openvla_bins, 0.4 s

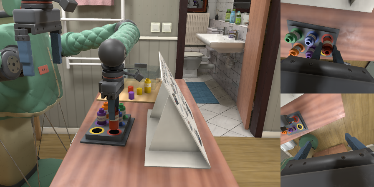R -221 -68 585, -1 94 34, -19 33 -93, 110. L -90 68 865, -1 94 34, -19 33 -92, 32. Camera 453, 1 -94 -34

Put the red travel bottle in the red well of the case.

127 128 128 128 128 128 255 128 131 128 128 128 128 66
